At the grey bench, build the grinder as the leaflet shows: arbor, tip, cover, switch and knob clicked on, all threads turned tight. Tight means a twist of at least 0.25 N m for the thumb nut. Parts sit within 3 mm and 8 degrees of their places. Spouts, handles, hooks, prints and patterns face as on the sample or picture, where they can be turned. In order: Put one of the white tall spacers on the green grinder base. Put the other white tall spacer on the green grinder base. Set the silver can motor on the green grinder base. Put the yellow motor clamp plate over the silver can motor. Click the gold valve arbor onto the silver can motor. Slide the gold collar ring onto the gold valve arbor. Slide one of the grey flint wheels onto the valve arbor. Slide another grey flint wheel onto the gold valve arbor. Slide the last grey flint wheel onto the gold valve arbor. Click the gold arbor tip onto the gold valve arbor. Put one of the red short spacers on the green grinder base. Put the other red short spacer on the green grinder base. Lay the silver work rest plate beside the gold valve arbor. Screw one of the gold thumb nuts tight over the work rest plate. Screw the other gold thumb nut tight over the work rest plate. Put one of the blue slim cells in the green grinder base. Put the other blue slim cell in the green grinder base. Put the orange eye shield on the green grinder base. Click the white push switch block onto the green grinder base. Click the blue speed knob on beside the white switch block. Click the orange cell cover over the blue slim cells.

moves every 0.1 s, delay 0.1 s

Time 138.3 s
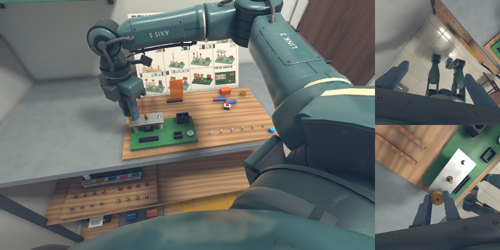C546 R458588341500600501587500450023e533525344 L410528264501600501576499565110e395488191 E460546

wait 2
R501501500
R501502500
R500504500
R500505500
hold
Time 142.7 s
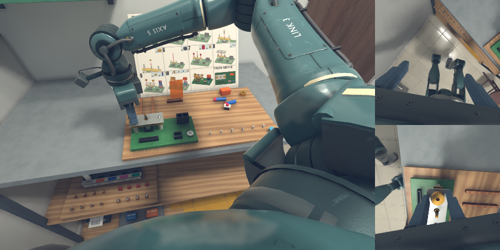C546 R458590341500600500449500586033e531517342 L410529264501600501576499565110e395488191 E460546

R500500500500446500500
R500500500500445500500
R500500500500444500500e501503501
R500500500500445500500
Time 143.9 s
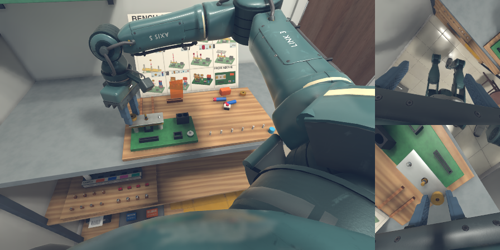C546 R458590341500600501483501401033e533524344 L410529264501600501576499565110e395488191 E460546

R500500500500445500500
R500500500500445500500
R500500500500445500500e500501500
R500501500500445500500
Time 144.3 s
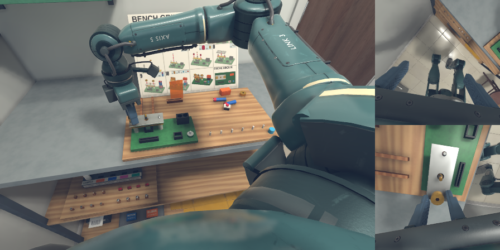C546 R458590341500600501561501421033e533526344 L410529264501600500576499565110e395488191 E460546

R500500499500445500500
R500500500500445500500
R500500500500445500500
R500500500500445500500e499501500
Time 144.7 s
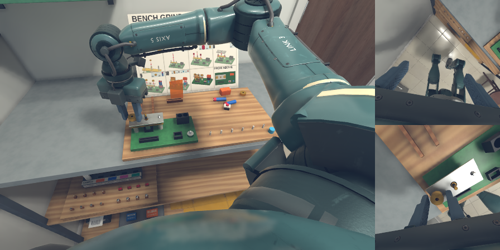C546 R458590341500600501600500491033e533527344 L410529264501600501576499565110e395488191 E460546

R500500500500444499500
R500499500500445500500
R500500500500445500500
R500500501500458500500
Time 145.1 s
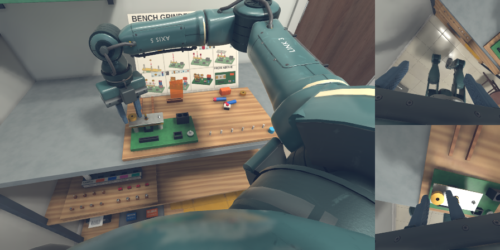C546 R458590341500600501574500567033e534528344 L410529264501600501576499565110e395488191 E460546

R499500500500479500500
R500500500
hold
R500500500500500500467
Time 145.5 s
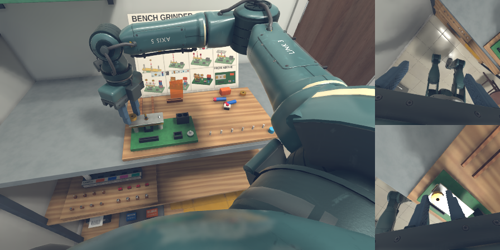C546 R458590341500600501543499590033e534529344 L410529264501600501576499565110e395488191 E460546

hold
hold
hold
R500501500500505500500
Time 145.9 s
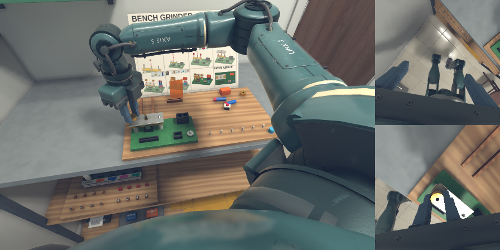C546 R458590341500600501543499590023e534529344 L410529264501600500576499565110e395488191 E460546

R500501500500512500500e498495499
R500501500500525500500
R500501500500542500500
R500501500500552500500
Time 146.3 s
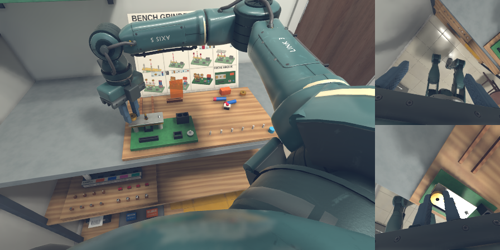C546 R458589341500600501560499580023e533528344 L410528264501600501576499565110e395488191 E460546

R500501500500555500500
R500501500500556500500
R500501500500556500500e499494499
R500501500500555500500
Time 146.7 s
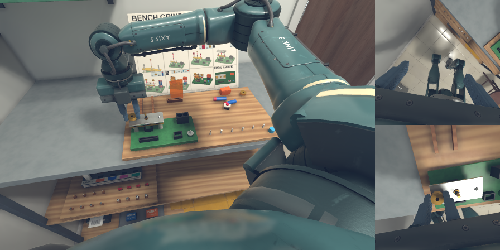C546 R458589341500600501599500512023e533527344 L410528264501600501576499565110e395488191 E460546

R500501500500556500500
R500501500500555500500
R500501500500556500500
R500501500500556500500
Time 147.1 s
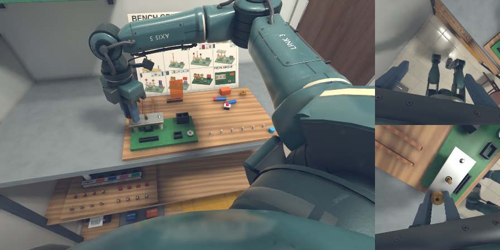C546 R458589341500600501577500436023e533526344 L410528264501600501576499565110e395488191 E460546

R500501500500556500500e500494499
R500501500500555500500
R500501500501555500500
R500501500501556500500
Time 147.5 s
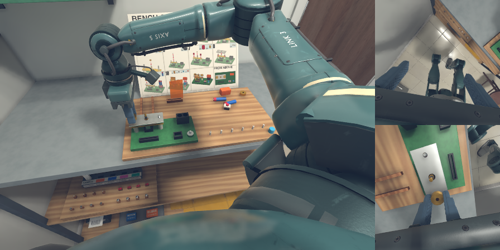C546 R458590341500600500504500400023e533524344 L410529264501600501576499565110e395488191 E460546

R500501500500556500500
R500501500500555500500e499495499
R500501500501555500500
R500501500501556500500
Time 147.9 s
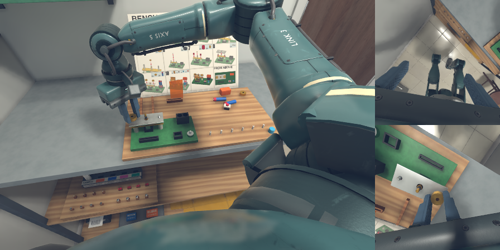C546 R458590341500600500429500429023e533523343 L410529264501600501576499565110e395488191 E460546

R500501500500556500500
R500501500500556499500e498493498
R500501499500556499500
R500501499500556500500
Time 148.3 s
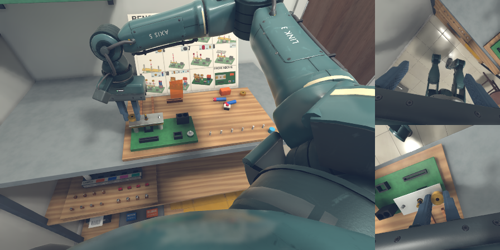C546 R458590341500600501400500505023e532521343 L410529264501600501576499565110e395488191 E460546

R500501499500555500500
R500501499500555499500
R500501499500556500500e497491497
R500501499500543500500
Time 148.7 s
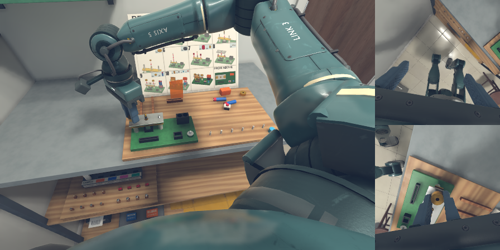C546 R458590341500600501436499577023e532518342 L410529264501600500576499565110e395488191 E460546

R500501499500521499500
hold
hold
R500501499500499500510
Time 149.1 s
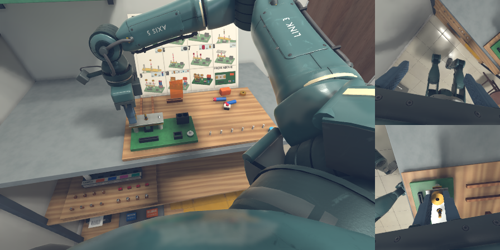C546 R458590341500600501471499596023e531516341 L410529264501600500576499565110e395488191 E460546

hold
hold
hold
R500499501500499500500
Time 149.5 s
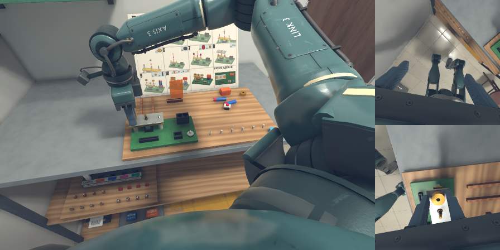C546 R458590341500600501471499596033e531516341 L410529264501600501576499565110e395488191 E460546

R500500501500492500500
R500500500500482500500
R500500500500466500500
R500500500500453500500
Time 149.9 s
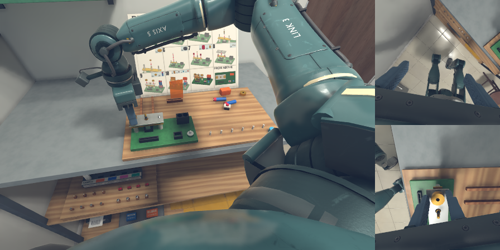C546 R458590341500600501458499591033e532517342 L410529264501600501576499565110e395488191 E460546

R500500500500447500500
R500500500500445500500
R500500500500444500500e500503501
R500500500500445500500
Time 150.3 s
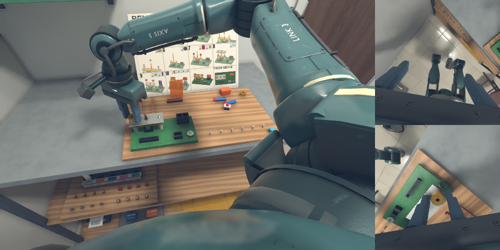C546 R458590341500600501407499538033e532520343 L410529264501600501576499565110e395488191 E460546

R500500500500445500500
R500500500500445500500
R500500501500445500500
R500500500500444500500
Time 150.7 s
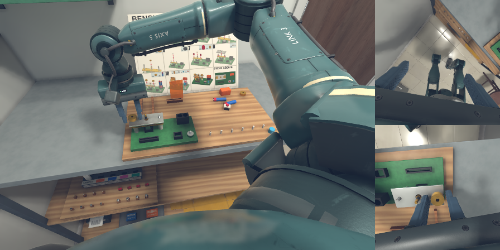C546 R458590341500600501409500458033e533522343 L410529264501600501576499565110e395488191 E460546

R500500500500445500500e499501500
R500500500500445500500
R500499500500445500500
R500500500500445500500
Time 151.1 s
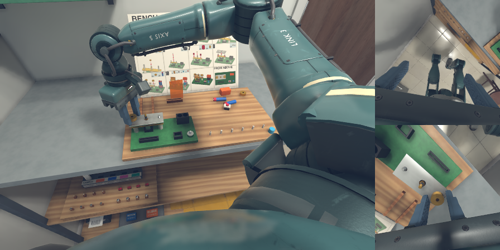C546 R458590341500600501469501405033e533523343 L410529264501600501576499565110e395488191 E460546

R500500500500445500500
R500500500500445500500
R500500500500445500500e500500500
R500501500500444500500
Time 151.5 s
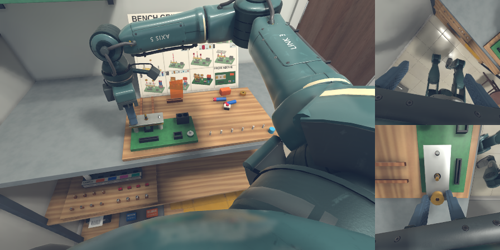C546 R458590341500600501549501413033e533526344 L410529264501600501576499565110e395488191 E460546

R500500500500445500500
R500500500500445499500
R500500500500445499500
R500500500500445500500
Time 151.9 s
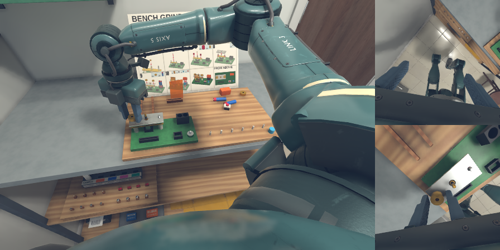C546 R458590341500600501597500477033e533527344 L410529264501600501576499565110e395488191 E460546

R500500500500445500500e500500500
R500500500500445500500
R500500500500444500500
R500500500500449500500
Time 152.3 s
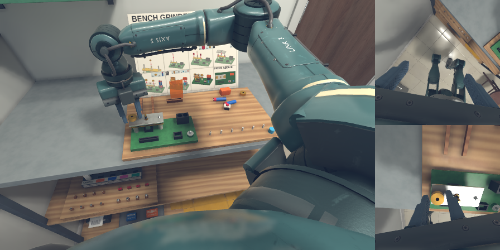C546 R458590341500600501583499556033e533528344 L410529264501600501576499565110e395488191 E460546

R500500500500468500500
hold
hold
R500500500500500500467
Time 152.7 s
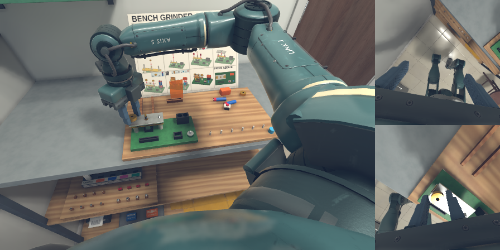C546 R458590341500600501547499588033e534529344 L410529264501600501576499565110e395488191 E460546

hold
hold
hold
R500500500500501500500
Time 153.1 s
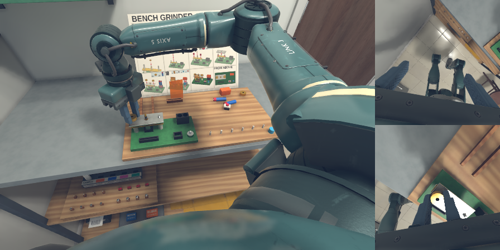C546 R458590341500600501547499588023e534529344 L410529264501600500576499565110e395488191 E460546

R500500500500508500500
R500501500500518500500
R500501500500534500500e498495499
R500501500500548500500
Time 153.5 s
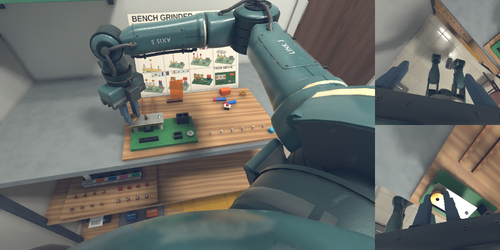C546 R458590341500600501558499582023e534529344 L410529264501600501576499565110e395488191 E460546

R500501500500554500500
R500501500500554500500
R500501500500555500500
R500501500500555500500e499495499
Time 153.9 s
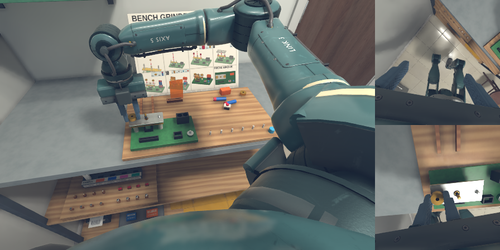C546 R458590341500600501598500520023e533528344 L410528264501600501576499565110e395488191 E460546

R500501500500555500500
R500501500500556500500
R500501500500555500500
R500501500500555500500
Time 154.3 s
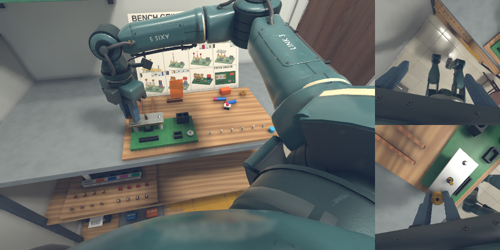C546 R458590341500600501581500441023e533526344 L410528264501600501576499565110e395488191 E460546

R500501500500555500500
R500501500501555500500e500493499
R500501500501555500500
R500501500500555500500
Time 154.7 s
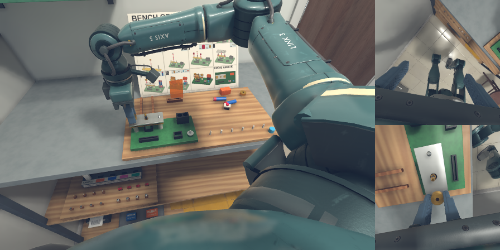C546 R458590341500600501513501401023e533525344 L410528264501600501576499565110e395488191 E460546

R500501500501555500500
R501501500501555500500
R501501500501556500500e498492498
R500501499501555500500
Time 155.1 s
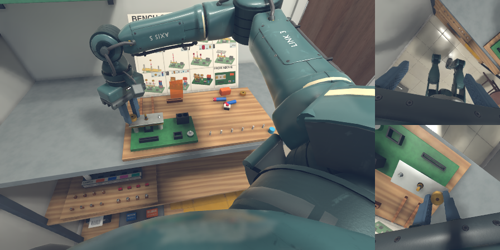C546 R458590341500600500436500423023e533524343 L410529264501600500576499565110e395488191 E460546

R500501499500555500500
R500501499500555499500
R500500499500555499500
R500500499500555500500
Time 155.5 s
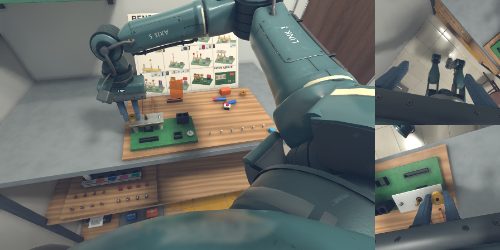C546 R458590341500600501400500495023e532521343 L410529264501600500576499565110e395488191 E460546

R500500499500555500500
R500500499500555500500e497493498
R500500499500556500500
R500500499500551500500
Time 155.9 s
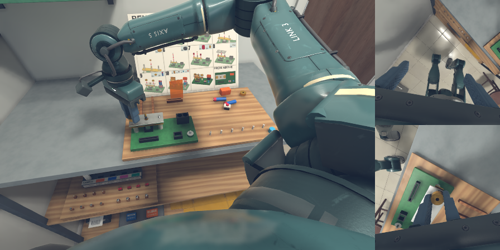C546 R458590341500600501428499570023e532519342 L410529264501600500576499565110e395488191 E460546

R500500499500532500500
R500500499500512500500
hold
hold
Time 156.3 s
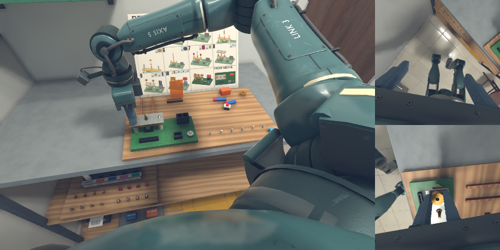C546 R458590341500600501470499595023e532517342 L410529264501600500576499565110e395488191 E460546

R500500499500499500510
hold
hold
hold
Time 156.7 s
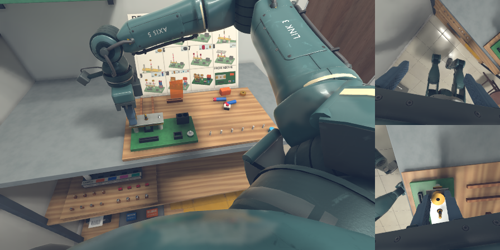C546 R458590341500600501470499595033e532517342 L410529264501600500576499565110e395488191 E460546

R500500501500498500500
R500500501500492500500
R499500500500483500500
R499500500500466500500e499501500
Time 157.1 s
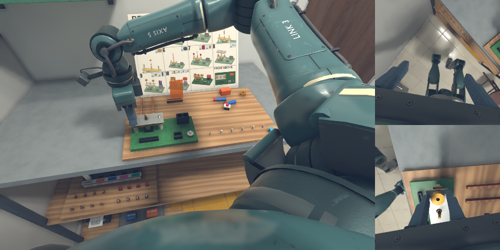C546 R458590341500600501465499594033e532518342 L410529264501600501576499565110e395488191 E460546

R500500500500452500500
R500500500500446500500
R500500500500445500500
R500500500500445500500
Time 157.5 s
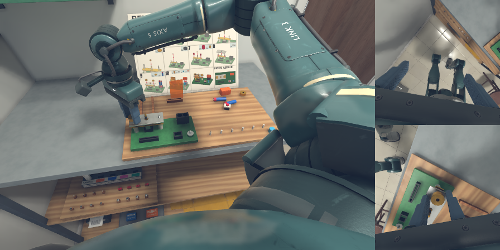C546 R458590341500600501417499555033e532519342 L410529264501600501576499565110e395488191 E460546

R500500500500445500500e500503501
R500500500500445500500
R500500501500445500500
R500500501500445500500
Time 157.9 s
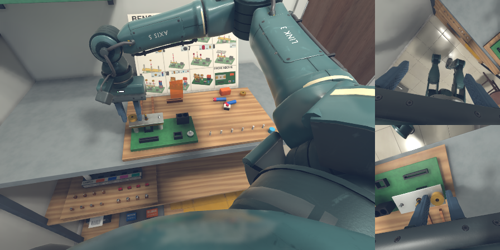C546 R458590341500600501403500476033e532521343 L410529264501600501576499565110e395488191 E460546

R500500500500445500500
R500500500500445500500e499501500
R500500500500445500500
R500500500500444500500
